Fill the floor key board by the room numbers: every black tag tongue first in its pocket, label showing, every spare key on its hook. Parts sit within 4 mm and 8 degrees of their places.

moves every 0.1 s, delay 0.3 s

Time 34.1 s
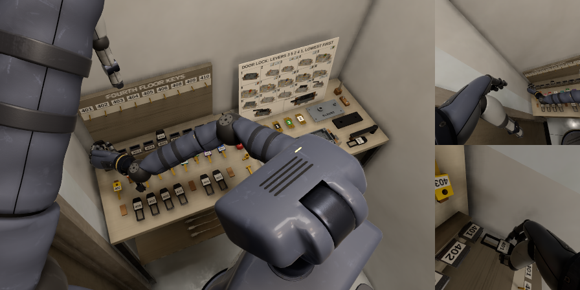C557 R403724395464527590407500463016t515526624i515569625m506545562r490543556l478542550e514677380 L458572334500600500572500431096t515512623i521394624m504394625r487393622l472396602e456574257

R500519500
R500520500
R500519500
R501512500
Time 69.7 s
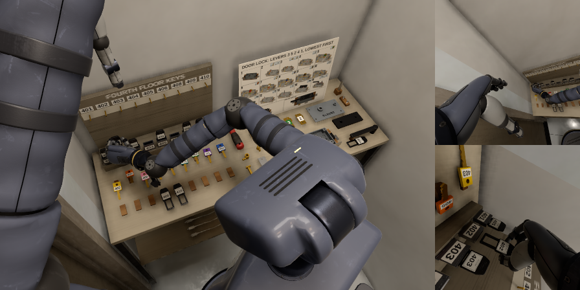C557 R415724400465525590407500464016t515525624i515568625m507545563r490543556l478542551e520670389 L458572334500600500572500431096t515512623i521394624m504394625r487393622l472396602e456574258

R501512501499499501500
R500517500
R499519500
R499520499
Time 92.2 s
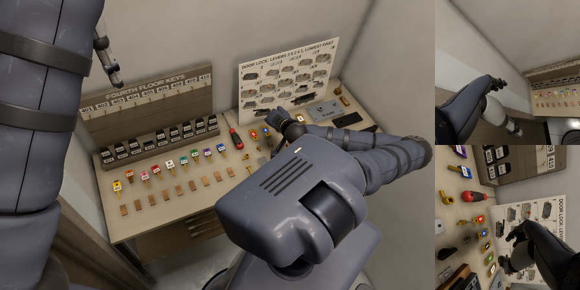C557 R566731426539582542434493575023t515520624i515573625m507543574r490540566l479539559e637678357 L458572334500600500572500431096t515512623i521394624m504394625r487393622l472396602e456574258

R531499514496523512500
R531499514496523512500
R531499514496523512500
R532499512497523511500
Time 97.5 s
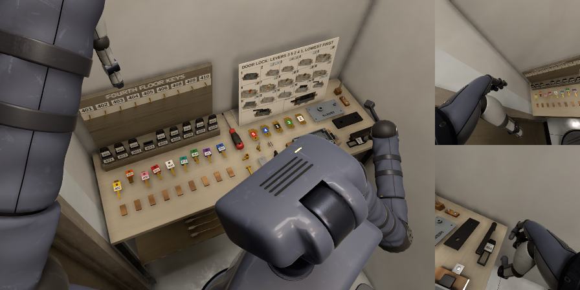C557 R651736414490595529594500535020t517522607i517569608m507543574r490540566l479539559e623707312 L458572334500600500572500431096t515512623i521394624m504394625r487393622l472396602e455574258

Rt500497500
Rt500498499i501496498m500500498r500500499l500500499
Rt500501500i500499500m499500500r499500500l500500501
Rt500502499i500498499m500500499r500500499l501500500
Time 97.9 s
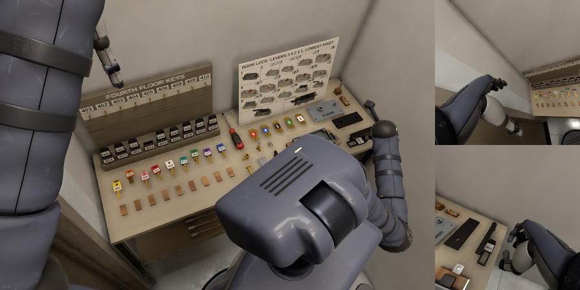C557 R651736414490595529594500535008t518530606i518563608m507543574r490540566l479539559e623707312 L458572334500600500572500431096t515512623i521394624m504394625r487393622l472396602e455574258

Rt500502500i499502501m500500501r500500501l500500501
Ri500499500
R496504503t500502501i500501501
R489510507500498501500
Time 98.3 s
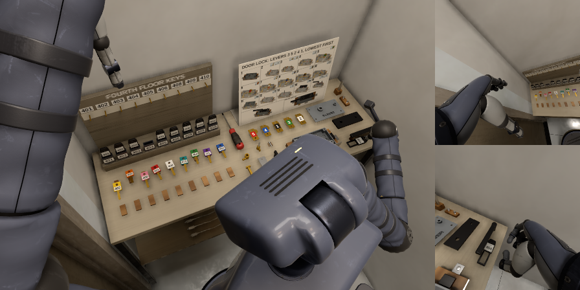C557 R651736414490595529594500535008t517530606i518561607m506543574r490540566l479539559e623707312 L458572334500600500572500431096t515512623i521394624m504394625r487393622l472396602e455574258

R482516512500497501500t500501500
R477520515501496500500
R478525514501497500500
R484530510500498500500e491508505
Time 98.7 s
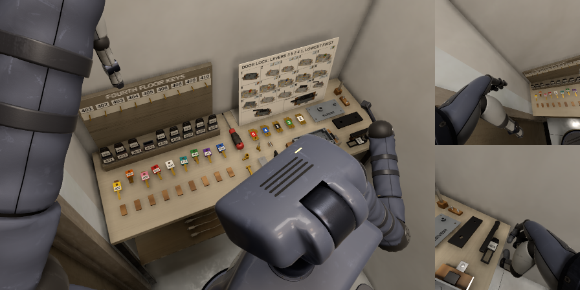C557 R646740417488595528593501537006t517531607i518562608m506543574r490540566l478539560e621709314 L458572334500600500572500431096t515512623i521394624m504394625r487393622l472396602e455574258

R491533505
R496534502500499500500
R499531500
R500523500
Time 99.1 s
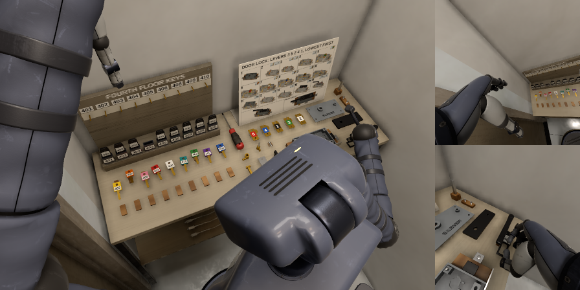C557 R639752422487595528591500541006t517531606i518562608m506543574r490540566l478539560e617713317 L458572334500600500572500431096t515512623i521394624m504394625r487393622l472396602e455574258

R500514500
hold
hold
hold
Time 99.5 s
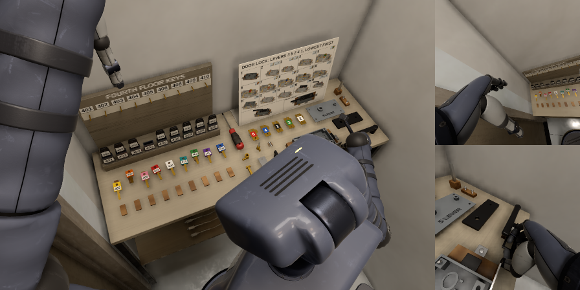C557 R639762422487595529591500541006t517531606i518562607m506543574r490540566l478539560e614716317 L458572334500600500572500431096t515512623i521394624m504394625r487393622l472396602e455574258

hold
R500500500
hold
Rt500504500i500496500
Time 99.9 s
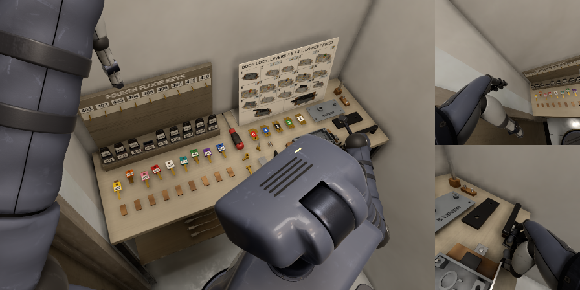C557 R639763422487595528591500541006t517531606i518562608m506543574r490540566l478539560e614716317 L458572334500600500572500431096t515512623i521394624m504394625r487393622l472396602e455574258

Rt500505500i500495500
Ri500495500
Ri501495500
Ri501495500
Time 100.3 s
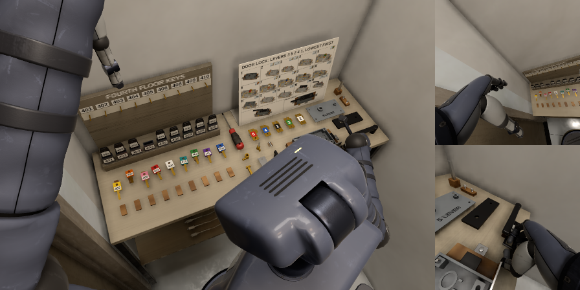C557 R639763422487595528591500541002t517534606i518559608m506543574r490540566l478539560e614716317 L458572334500600500572500431096t515512623i521394624m504394625r487393622l472396602e455574258

Rt500501500i501495500
Rt500502500i500496499
Rt500498500i500499499
Rt500501499i500498498m500500499r500500499l501500499
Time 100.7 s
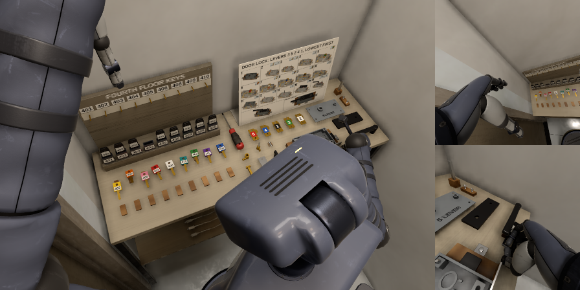C557 R639763422487595528591500541000t517536606i519554608m506543574r490540566l478539560e614716317 L458572334500600500572500431096t515512623i521394624m504394625r487393622l472396602e455574258

Rt501502498i501497498m500500497r500500497l501500497
Rt501504498i501496498
Rm500500497r500500497
Rt500502499i500498499m500500497r500500497l500500498
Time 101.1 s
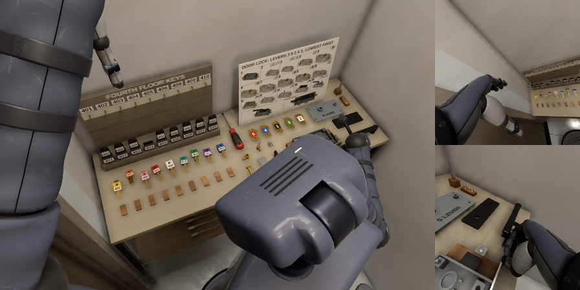C557 R639763422487595528591500541000t517536606i519552607m506543573r490540565l479539559e614716317 L458572334500600500572500431096t515512623i521394624m504394625r487393622l472396602e455574258

Rm500500497l500500498
Rm500500497r500501498
Rl500501499
R500497499
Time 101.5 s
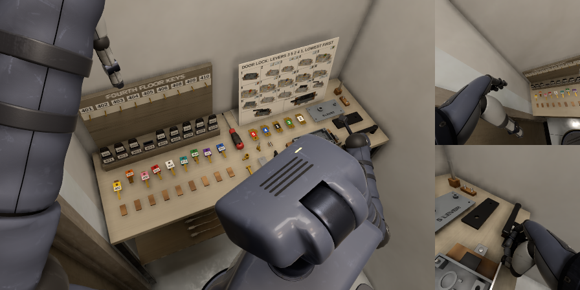C557 R639763422487595528591500541000t517536606i519552607m507544569r490540561l479540555e614716317 L458572334500600500572500431096t515512623i521394624m504394625r487393622l472396602e455574258

R501495498
R503495494
R503496491
R502492493
R501485498
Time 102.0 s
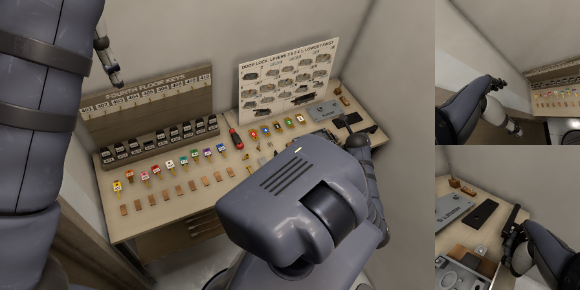C557 R639762421487595528591500541000t517536606i519552607m507544567r490541561l479540555e614715316 L458572334500600500572500431096t515512623i521394624m504394625r487393622l472396602e455574258

R501475500e510493500
R500468500e512491500
R500463500e512490502
R501462500e512490503
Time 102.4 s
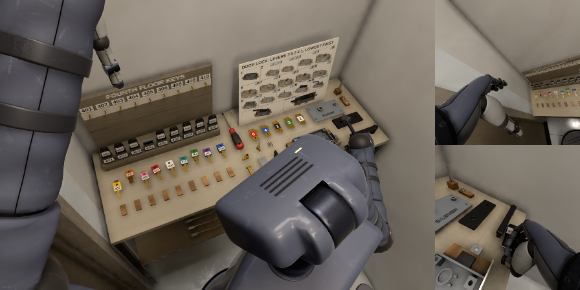C557 R640757419487595528591500541000t517536606i519552607m507544567r490541561l479540555e616714314 L458572334500600500572500431096t515512623i521394624m504394625r487393622l472396602e456574258

R500467500e510492504
R500476500e508494503
R500487500
hold
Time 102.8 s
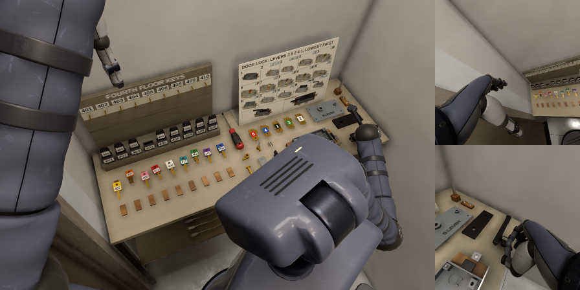C557 R640741419487595529591500541000t517537606i519552608m507544567r490541561l479541555e621710315 L458572334500600500572500431096t515512623i521394624m504394625r487393622l472396602e455574257

R500499500
hold
hold
hold
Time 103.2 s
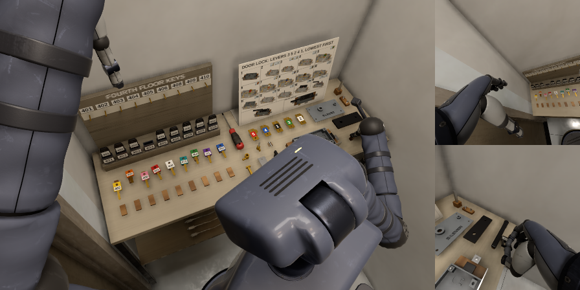C557 R640737419487595528591500541000t517537606i519552608m507544567r490541561l479541555e622709316 L458572334500600500572500431096t515512623i521394624m504394625r487393622l472396602e455574258

R497490499500499500500
R491481498500498500500
R478481499500494500500
R464488500500489500500
R455493501500486500500e501499500
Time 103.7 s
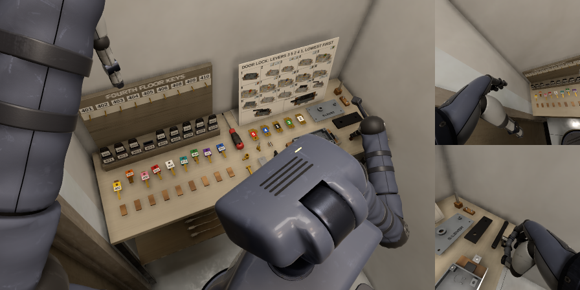C557 R639733419486595528591500542000t517537606i519552608m507544567r490541561l479541555e623708316 L458572334500600500572500431096t515512623i521394624m504394625r487393622l472396602e455574258

R451497502500485500500e500500502
R450499503500485500500e499501505
R450500503500485500500e499502507
R450500502500485500500e499502510
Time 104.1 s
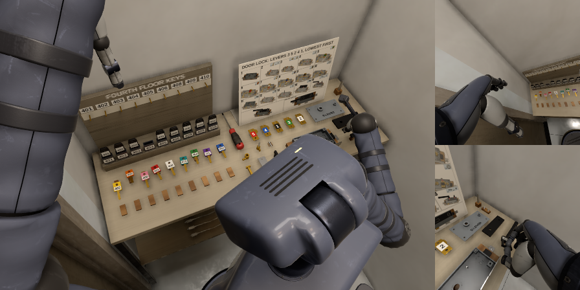C557 R621729419482595525581500558000t517537606i519552608m507544567r490541561l479541555e623708316 L458572334500600500572500431096t515512623i521394624m504394625r487393622l472396602e455574258

R449499502500485501500e499502512
R449499501500485501500t500501500i500497498
R450499500500484500500
R450500497500484500500t500502500i501497498r500501499
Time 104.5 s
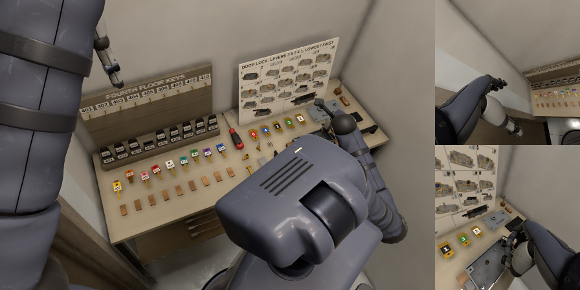C557 R599729421477595521566500575000t517537606i519552608m507544567r490541561l479541555e623709320 L458572334500600500572500431096t515512623i521394624m504394625r487393622l472396602e456574258

R450500495500484501500i501496498l500500499
R451501492500484501500m500501499r500501498e497502515
R451501490500484500500t500503499m500501498l500500498e498501516
R451501487500485500500e496502516
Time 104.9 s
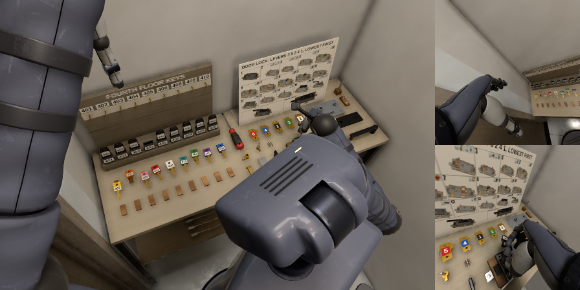C557 R577729420473595515547500588000t518537606i519552608m507544567r490541560l478541555e621710327 L458572334500600500572500431096t515512623i521394624m504394625r487393622l472396602e455574258

R452501486500485501500m500500498r499501499
R453501485500484501500l500501499
R452501484500484501500
R453502483500485500500
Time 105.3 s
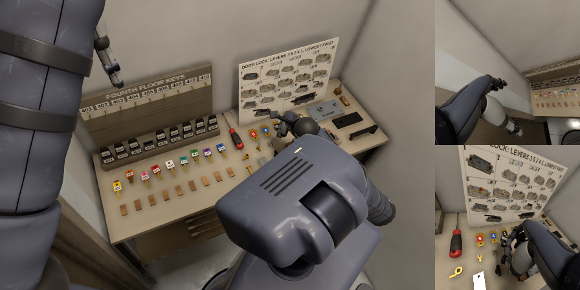C557 R556730415470595509526499597000t518537606i519552608m507544565r490542558l478541553e619711334 L458572334500600500572500431096t515512623i521394624m504394625r487393622l472396602e456574258

R454502482500486500500
R456502480499487500500e484506517
R458503479499489501500e482507515
R460503478500490501500
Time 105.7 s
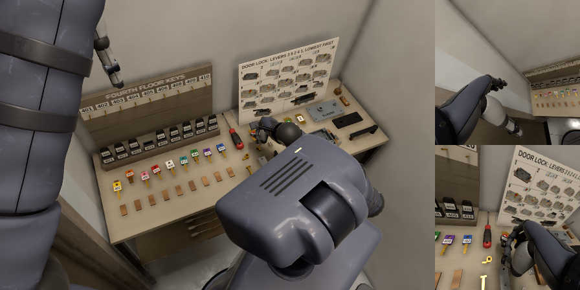C557 R535730407469595502504499600000t518537606i519552608m507544565r489543558l478542552e613714341 L458572334500600500572500431096t515512623i521394624m504394625r487393622l472396602e456574258

R461503477500491501500
R462503476500492500500i501495496r500500499
R463504475500493500500
R464504475500493500500
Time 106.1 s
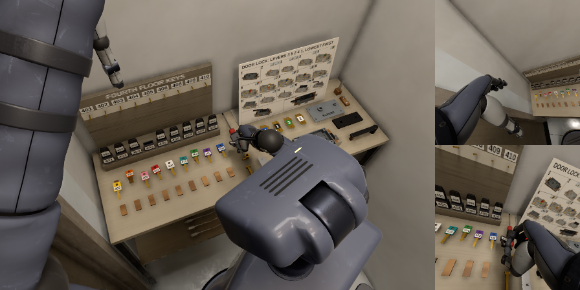C557 R518732398469595497489499599000t518537606i519552608m507544565r489543558l478542552e605718346 L458572334500600500572500431096t515512623i521394624m504394625r487393622l472396602e456574258

R464504474499494500500
R464504474499494501500i500495497
R464504475500494501500t500501500i500497498m500500501r500499501l501499501e472508499
R465504475500493500500m500500502r500499502l501499502
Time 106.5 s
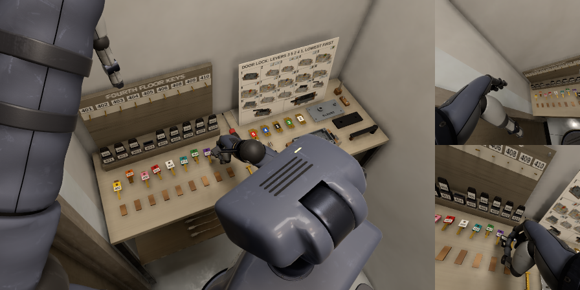C557 R502733387470595494479500598000t518537606i520552608m507544564r490543557l478542552e592723347 L458572334500600500572500431096t515512623i521394624m504394625r487393622l472396602e456574258

R466503476500494500500m500500503
R473503481500495500500r500500502
R481502487500497500500
R491501493
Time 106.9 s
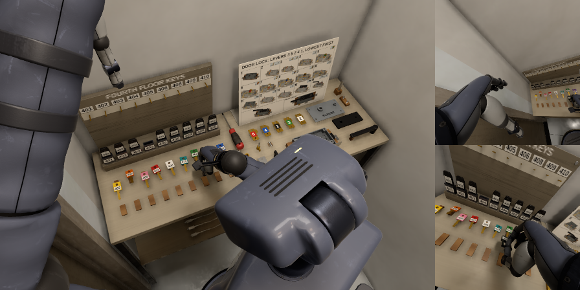C557 R486735377470595491470500595000t517536606i519552608m507544566r490542559l479541553e579727346 L458572334500600500572500431096t515512623i521394624m504394625r487393622l472396602e456574258

R497500497499499501500
hold
hold
R503507495
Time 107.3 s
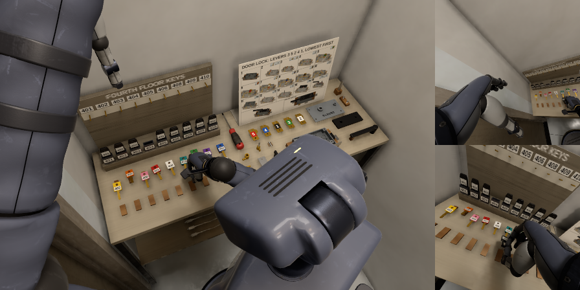C557 R481736373471595490467500594000t517536606i519552608m507544567r490542560l479541554e575728345 L458572334500600500572500431096t515512623i521394624m504394625r487393622l472396602e456574258

R506514489
R508518485
R508518484501500500500
R507519485e515499490
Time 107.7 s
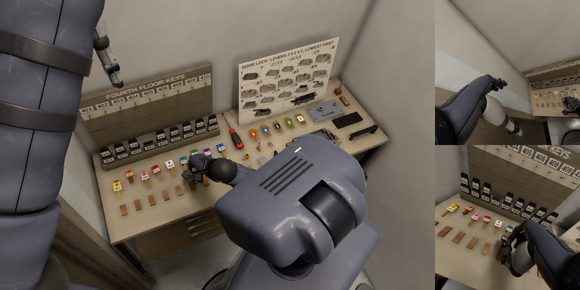C557 R482739371470595489467500594000t517536606i519552608m507544567r490542560l479541554e578728343 L458572334500600500572500431096t515512623i521394624m504394625r487393622l472396602e456574258

R506519487e513498492
R505518490
R504517492
R502516494
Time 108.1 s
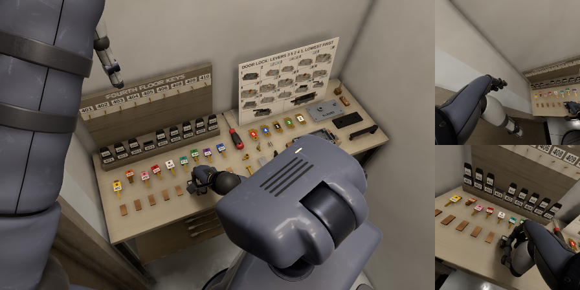C557 R485747365470595490467500594000t517536606i519552608m507544567r490542560l479541554e584728338 L458572334500600500572500431096t515512623i521394624m504394625r487393622l472396602e456574258

R501516496
R501515498
R501514499
R501514500
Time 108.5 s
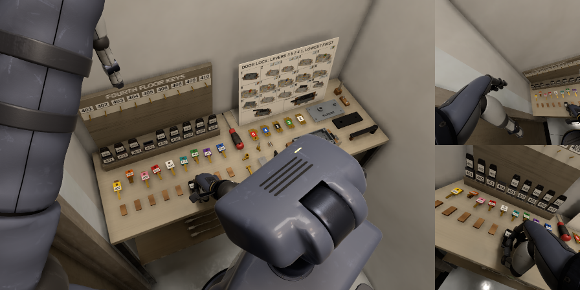C557 R486754362470595490467499594000t517536607i519551607m507544567r490542560l479541554e587727335 L458572334500600500572500431096t515512623i521394624m504394625r487393622l472396602e456574258

R500512501
R500507501
R500502500
hold
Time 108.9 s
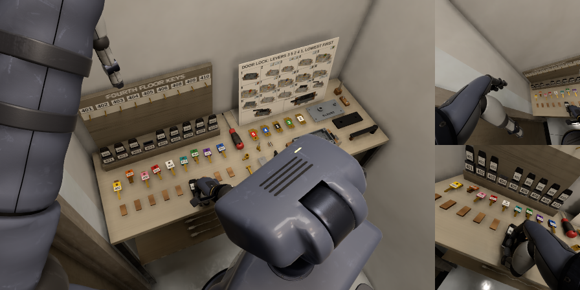C557 R486760362470595490467500594000t517536607i519551607m507544567r490542560l479541554e589727334 L458572334500600500572500431096t515512623i521394624m504394625r487393622l472396602e456574258

Rt500503498l500500501
Rt500502499i500499499
Rt500501500i500499500l501500500
Rt500499500i500501500l500500499
Rt500497500i500502500
Rt500496500i499504500
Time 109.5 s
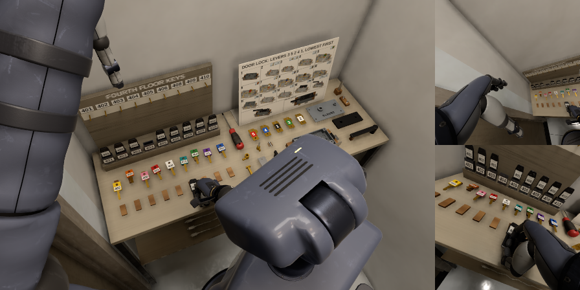C557 R486760362470595490467500594000t517536607i519551607m507544567r490542560l478540555e589727333 L458572334500600500572500431096t515512623i521394624m504394625r487393622l472396602e456574258

Rt500493500i499510500m500500502r500500502l500500501
Rt500497500r500499503l501499504
Rt500500499m500500502r500498503
R500498500i499503501m500499505r500499503l501499504
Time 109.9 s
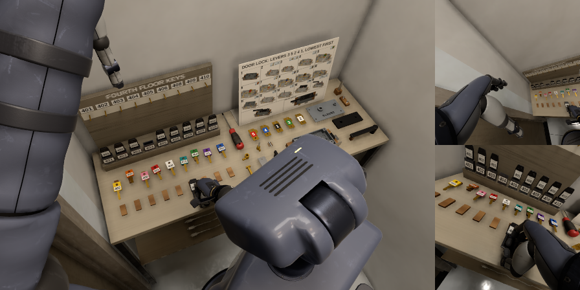C557 R486760362470595490467500594004t517531607i519556607m507544568r490542560l478540554e589727333 L458572334500600500572500431096t515512623i521394624m504394625r487393622l472396602e456574258

R500490500l500500502
R499482501500499500500r500500502
R499483503500492499500l500500501e501497519
R499488506501484499500e507492532
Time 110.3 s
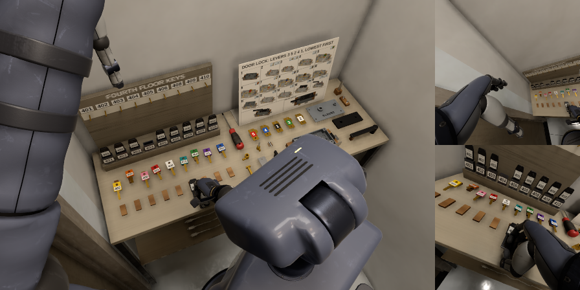C557 R486759362470595490467500594007t517531606i518563608m507543573r490540564l479539559e589727334 L458572334500600500572500431096t515512623i521394624m504394625r487393622l472396602e456574258

R498493508501479500500e511488539
R498496510500476500500e511484542
R498497510500475500500
R497497509500475500500
